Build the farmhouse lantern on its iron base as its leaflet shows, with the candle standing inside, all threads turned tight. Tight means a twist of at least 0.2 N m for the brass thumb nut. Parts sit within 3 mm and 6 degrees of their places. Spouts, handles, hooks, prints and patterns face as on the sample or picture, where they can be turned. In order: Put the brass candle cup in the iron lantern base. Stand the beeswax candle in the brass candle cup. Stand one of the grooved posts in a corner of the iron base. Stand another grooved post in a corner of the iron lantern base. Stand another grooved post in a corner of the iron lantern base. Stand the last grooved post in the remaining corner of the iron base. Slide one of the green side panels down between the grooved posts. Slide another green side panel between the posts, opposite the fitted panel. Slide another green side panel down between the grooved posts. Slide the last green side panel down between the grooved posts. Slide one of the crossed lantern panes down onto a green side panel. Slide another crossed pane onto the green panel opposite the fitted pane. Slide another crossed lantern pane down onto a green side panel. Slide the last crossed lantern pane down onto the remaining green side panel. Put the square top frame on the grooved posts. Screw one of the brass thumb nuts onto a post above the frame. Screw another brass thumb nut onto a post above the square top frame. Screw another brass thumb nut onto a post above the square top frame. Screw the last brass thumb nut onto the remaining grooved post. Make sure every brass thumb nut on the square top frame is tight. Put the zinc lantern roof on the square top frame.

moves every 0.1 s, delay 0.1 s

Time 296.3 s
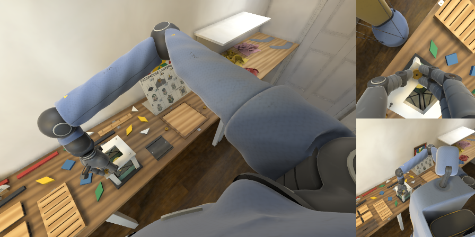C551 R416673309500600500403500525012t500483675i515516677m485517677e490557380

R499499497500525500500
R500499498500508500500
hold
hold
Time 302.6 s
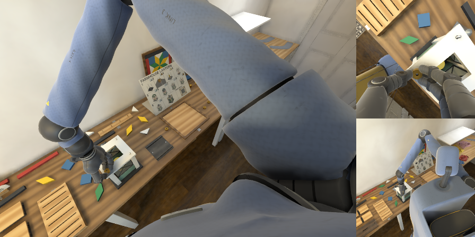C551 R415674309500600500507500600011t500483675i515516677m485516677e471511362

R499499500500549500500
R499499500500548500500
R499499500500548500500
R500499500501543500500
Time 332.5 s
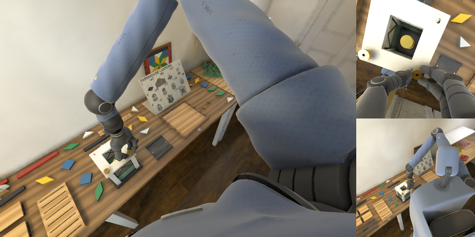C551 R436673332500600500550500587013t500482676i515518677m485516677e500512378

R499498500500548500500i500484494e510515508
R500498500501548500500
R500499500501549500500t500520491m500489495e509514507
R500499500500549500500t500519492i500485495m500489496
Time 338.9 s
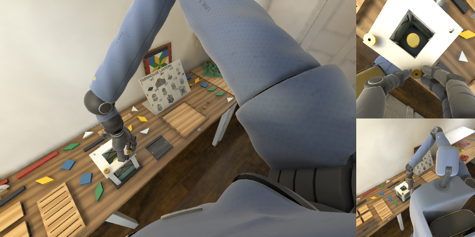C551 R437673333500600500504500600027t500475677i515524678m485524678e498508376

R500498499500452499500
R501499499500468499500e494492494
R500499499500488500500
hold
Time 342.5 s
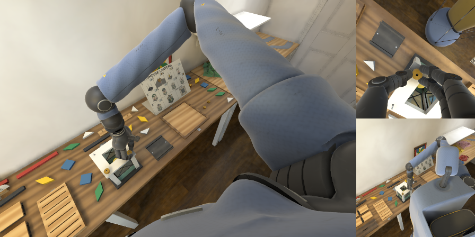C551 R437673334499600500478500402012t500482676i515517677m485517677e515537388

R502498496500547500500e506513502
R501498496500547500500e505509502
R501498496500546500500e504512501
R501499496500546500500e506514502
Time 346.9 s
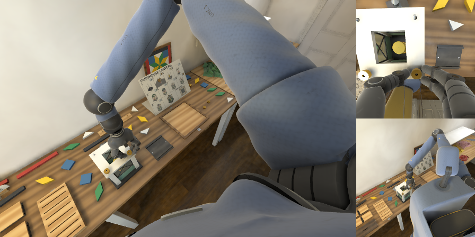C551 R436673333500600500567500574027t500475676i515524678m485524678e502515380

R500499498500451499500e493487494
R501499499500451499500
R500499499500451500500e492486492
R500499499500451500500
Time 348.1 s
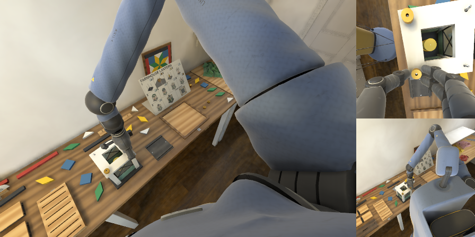C551 R437673333499600500442500581022t500477677i515521678m485522678e494502372

R500499498500506499500t500504499i500496499m500497499
R500499498500516499500t500514494i500488495m500489496
R499499498500528500500t500522489i500481491m500482492
R499499498500538500500t500519491i500483493m500484494
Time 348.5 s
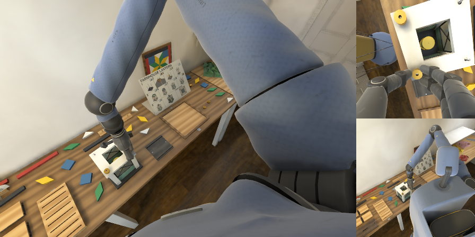C551 R437673332500600500457500590015t500481676i515518678m485518678e495503373

R499499498500545500500t500519492i500483494e509514509
R499498499500548500500
R498498499501549500500
R499499499501549500500m500486495e509517509
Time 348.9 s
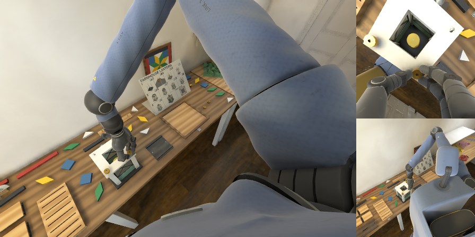C551 R437673332500600500524500597013t500482676i515518678m485517677e499509377

R499499499500549500500t500518492i500485494m500487495
R499499499500548500500t500517493m500488496e511515509
R499499499500548500500t500516493i500486495m500489496
R500499499501549500500e510515508
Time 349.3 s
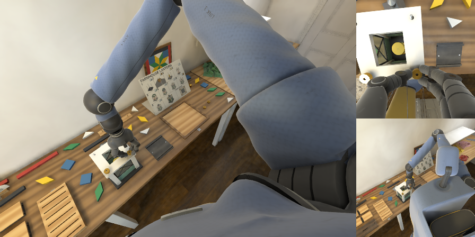C551 R436673333500600500583500555013t500482676i515518678m485517677e503516380

R500499499501549500500
R500499500500548500500i500487495e509514506
R500499499500548500500m500490496
R501499499500549500500
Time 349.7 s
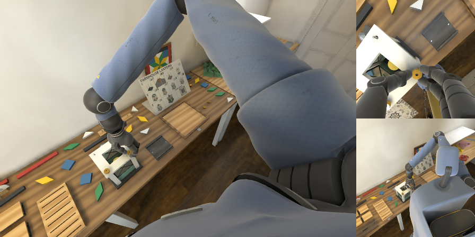C551 R436673333500600500599500484014t500481676i515517678m485517677e506522383

R501498499500549500500e510515506
R501499499500548500500
R501499499501548500500
R501499499501549500500e507514504
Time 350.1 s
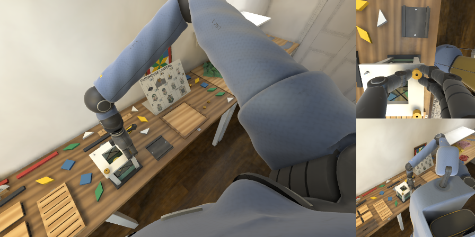C551 R436673334500600500562500422014t500481676i515517678m485517677e510528386

R501499498500549500500
R501498498500548500500
R502499498500548500500e508514504
R502499498500549500500
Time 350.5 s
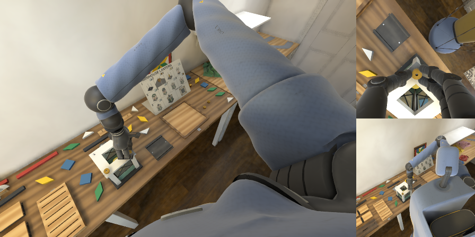C551 R436673334500600500493500400014t500481676i515517678m485517677e514535388

R501499497500548500500
R501498497500547500500i500487495m500488496e506512502
R501498497501547500500
R500498497501547500500
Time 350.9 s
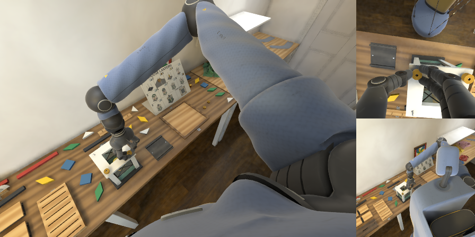C551 R437673333500600500428500431013t500482675i515516677m485518678e516540389

R500499497500546500500e506513502
R500499497500546500500
R500498497500547500500t500514494i500489496e504511501
R500499497500547500500
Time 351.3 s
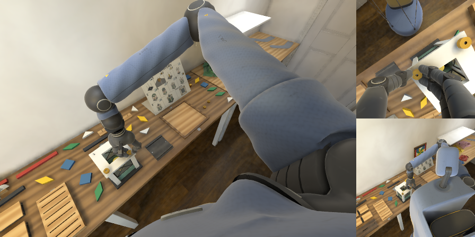C551 R437672333499600500401499485013t500482675i515516677m485518678e518545390

R500499497500546500500
R500499498500546499500e504511502
R500499498500538499500
R500499498500520500500t500513495i500489496m500488496
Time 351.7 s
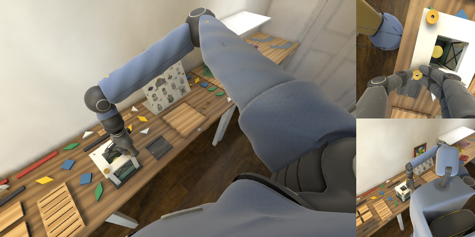C551 R437673333500600500420500559012t500482675i515516678m485518678e520550390

Rt500512495i500490496
hold
Rm500489496
R500498499500498499500t500507498i500494498m500494498e500495501
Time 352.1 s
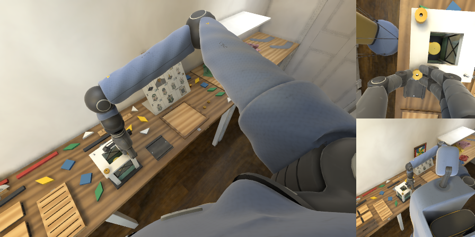C551 R437673332499600500427499568013t500483675i515517678m485518678e520552390

R499498499500497499500t500501500i500499500m500499500e496489499
R498498499500491500500t500499500i500501500m500501500e492479497
R499498500500479500500t500498500i500503500m500503500e493478497
R499498500500467500500t500497499i500504500m500504500
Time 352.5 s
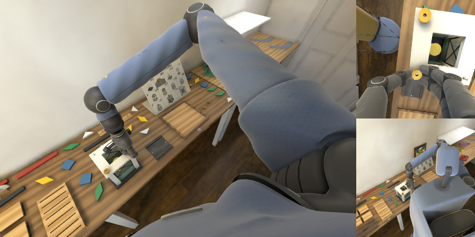C551 R437673333500600500420500559016t500480676i515518678m485519678e518546390

R499499500500459500500t500497499m500504500e499491499
R500499500500455500500i500502500m500502500
R500499500500455500500
R499499499500456500500i500502500e501499500
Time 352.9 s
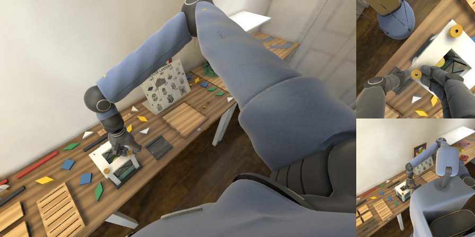C551 R437673333500600500400500509023t500477675i515521678m485523678e516540389

R499499499500455499500t500499501i500502500
R499498499500454499500t500498501m500501500
R499498499500453500500e497488498
R499499499500453500500i500501500
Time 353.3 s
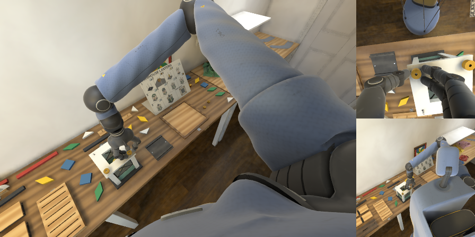C551 R436672333500600500423500437026t500475676i515523678m485524678e515538388

R498499499500453500500e495488497
R499499500500453500500
R499499499500453500500
R499499499500453500500e494488496
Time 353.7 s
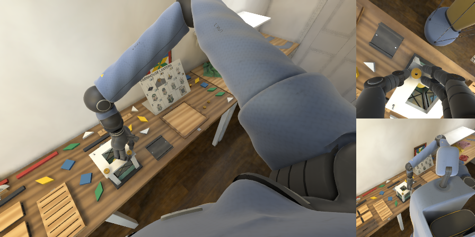C551 R436673334500600500484500401027t500475676i515524678m485524678e512532387

R498499499500453500500
R498499498500453500500e494487496
R499499498500453500500
R499498498500453500500
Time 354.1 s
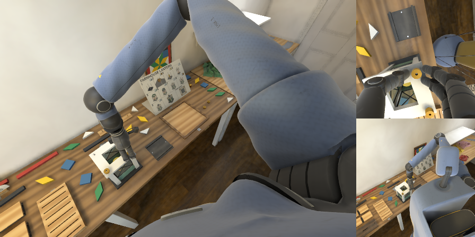C551 R436673334500600500553500415027t500475676i515524678m485524678e509526385

R499499498500452500500e493487495
R499499498500451500500
R499498498500451500500
R500499497500451500500e492486493
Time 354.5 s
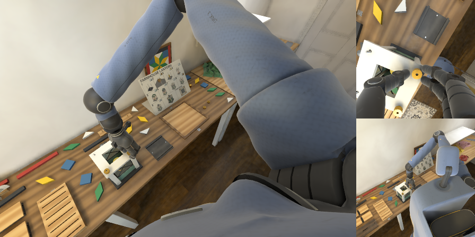C551 R436673333500600500596500473027t500475676i515524678m485524678e505521383

R500499497500451500500
R499498497500451500500
R500498499500451500500e493486493
R500499499500451500500
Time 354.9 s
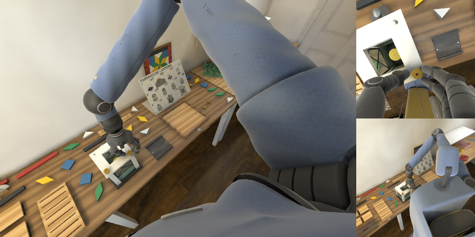C551 R436673333500600500589500546027t500475676i515524678m485524678e502514379

R500499498500451500500
R500499498500451500500e490486491
R500499498500451500500
R500498498500451500500
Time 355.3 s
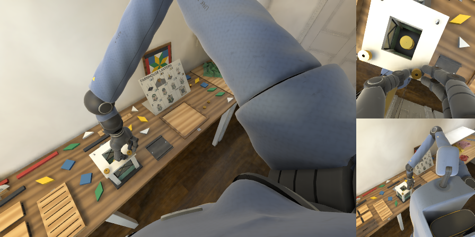C551 R436673333500600500542500591027t500475676i515524678m485524678e497507375

R501499499500451499500
R501499499500451499500e489487489
R500499499500452500500
R500498499500466500500
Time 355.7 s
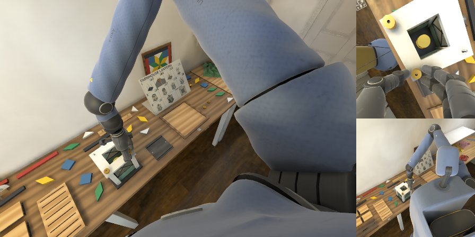C551 R437673333500600500460500592027t500475676i515524678m485524678e492501370

R500498499500486500500
R499499499500497500500
hold
Rt500501500i500498500m500499500
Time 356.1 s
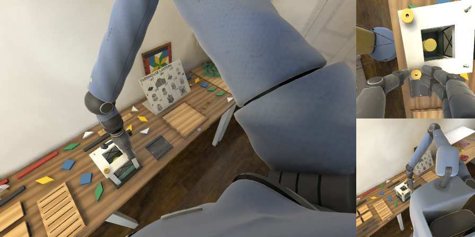C551 R437673333500600500441500581027t500475676i515524678m485524678e491498369

R500500498t500504500i500495500m500495500
R501501497500501500500i500495500
R501501497500502500500t500504500i500495500m500495500
R500500498500504500500t500504500i500495500m500495500
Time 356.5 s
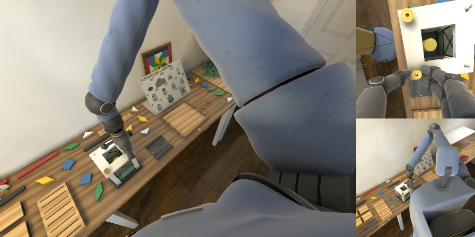C551 R437673333500600500442500581019t500478676i515520678m485520678e491499369

R500500498500513500500t500504500i500495500m500495500
R500501498500525500500t500501500i500499500m500499500
R499501497500536500500t500512495i500491496m500490496e516526518
R499501498500544500500t500523489i500483492m500482492
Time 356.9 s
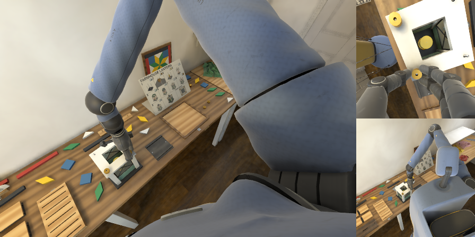C551 R437673333500600500466500594016t500480677i515518679m485518679e493501371

R499501498500548500500t500528485i500477489m500476489
R499500498500549500500i500479491
R498500498500549500500i500479491
R499500499500548500500
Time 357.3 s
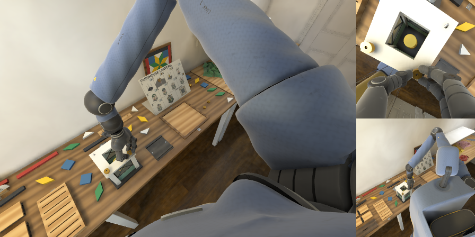C551 R436673332500600500536500593011t500483675i515516677m485517677e499511377

R499500499500548500500t500526487
R499500499500549500500e508516507
R500500499500547500500
R500500499500530500500
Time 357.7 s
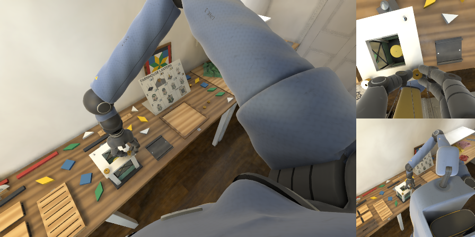C551 R436673333500600500585500553011t500483675i515516677m485517677e503517381

R500500498500511500500
hold
hold
R500500498500508500500
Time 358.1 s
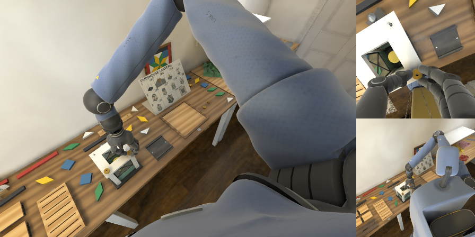C551 R436673333500600500596500528011t500483675i515516677m485517677e505520382

R500500499500517500500
R500500499500525500500
R500500499501531500500e505510504
R500500499501534500500
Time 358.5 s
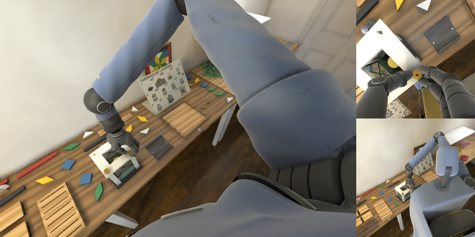C551 R435673333500600500600500499011t500483675i515516677m485517677e506522383

R500500499500534500500
R500500500500534500500e508511505
R500500499500533500500
R500500499501528500500
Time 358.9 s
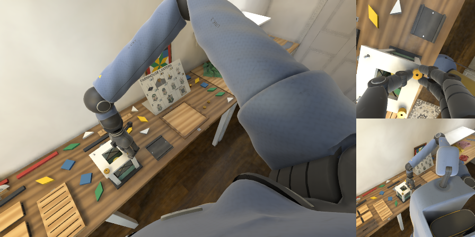C551 R436673334500600500589500455011t500483675i515516677m485517677e509526385

R500500499501523500500
R500500499500521500500
R500500499500520500500e504505502
R500500499500520500500
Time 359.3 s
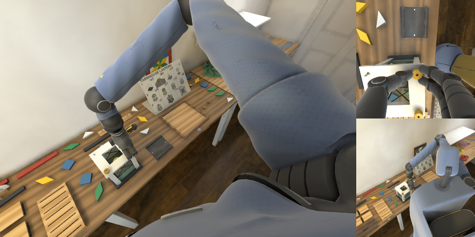C551 R436673334499600500564500423011t500483675i515516677m485517677e511530386

R500500499500519500500
R500500499501514499500
R500500499501509499500
R499499499500500500500
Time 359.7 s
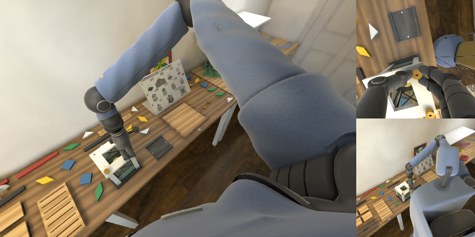C551 R436674334500600500544500410011t500483675i515515677m485517677e512532387

hold
hold
hold
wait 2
R500499498500504500500
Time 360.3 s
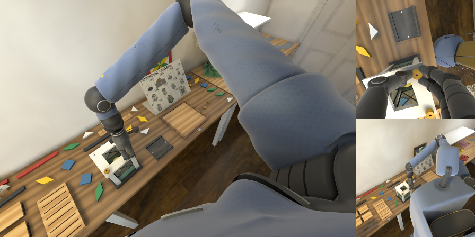C551 R436674334500600500546500411011t500483675i515516677m485517677e512532387

R500499498500509500500
R500499499501510500500
R500499499501510500500
R500499498500508500500
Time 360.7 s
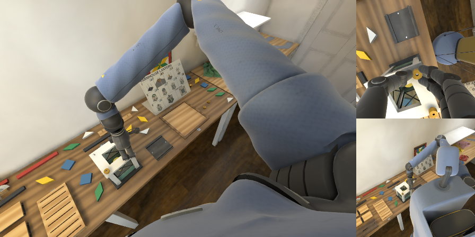C551 R436674334499600500537500407011t500483675i515515677m485517677e513533387

R500499499500505500500
R500499499500504499500
R500499498500499500500
hold
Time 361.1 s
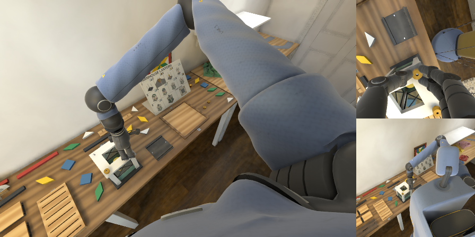C551 R436674334500600500530500405011t500483675i515515677m485517677e513534387

hold
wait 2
Rt500517493i500487495m500486495
Rt500503499i500498499m500497499
Rt500499500i500501500m500501500
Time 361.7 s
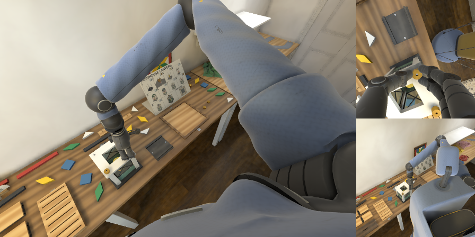C551 R436673334499600500532500405012t500482676i515516677m485517677e513534387

Rt500498500i500502500m500502500
Rt500497500i500503500m500503500
Rt500495500i500506500m500505500
R499499499t500494500i500508500m500506500
Rt500493501m500506501
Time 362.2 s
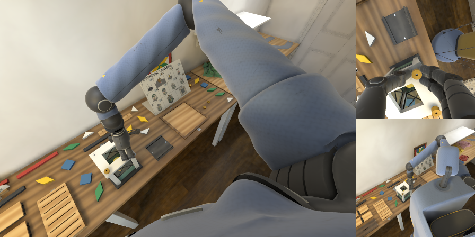C551 R436673334499600500532500405018t500479676i515519677m485520678e513534388

Ri500503501m500503501
hold
R500495499t500500501m500499500
R501485500t500504499i500497499m500497499
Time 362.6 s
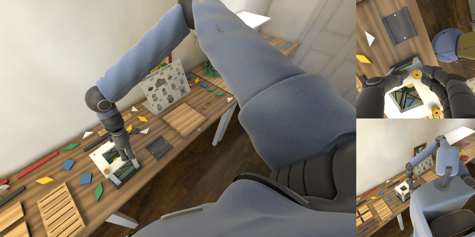C551 R436673334499600500532500405031t500472676i515526678m485525678e513534388

R507477506500499500500t500502500i500499500m500501500
R520479520500497500500m500501500
R533486534500495500500i500501500e549484507
R540494541500494500500e556488507
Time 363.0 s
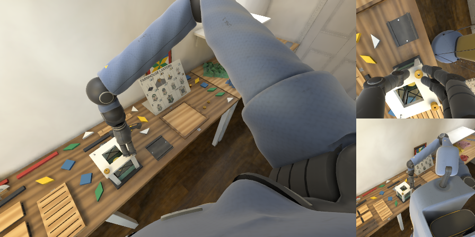C551 R441666339499600500534500406028t500474676i515524678m485525678e522528389

R541501542500494499500
R541507542500494499500
R540511542500493500500e551504502
R540513541501493500500
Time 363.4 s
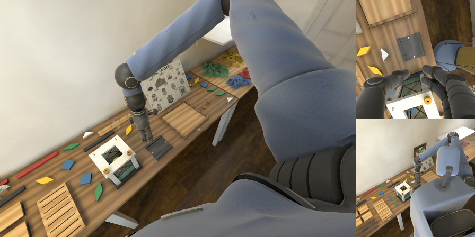C551 R458666358499600499542500409029t500474677i515525678m485525678e545525391

R540514541501494499500
R541515541501494499500
R540515541501494500500e549521497
R540515540501494500500e555535496
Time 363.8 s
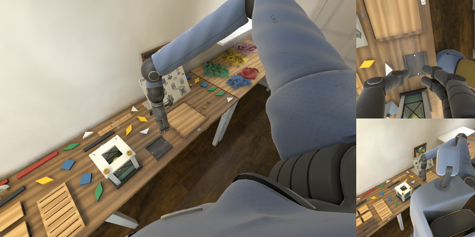C551 R476673377500600500551500414029t500474677i515525678m485525678e566528391

R541515541501494500500e552534493
R541515542501494500500
R540515541501494499500
R539513541501494499500e532519492
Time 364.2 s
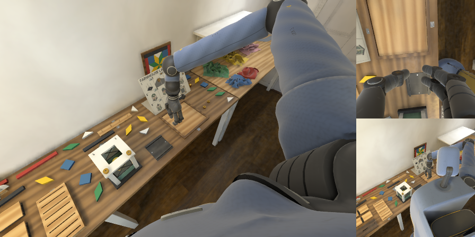C551 R494679396499600499559500419029t500474677i515525678m485525678e587539388

R539515540501494500500e531523491
R541516541501494500500e524513492
R541515541501493500500
R540513542501493500500
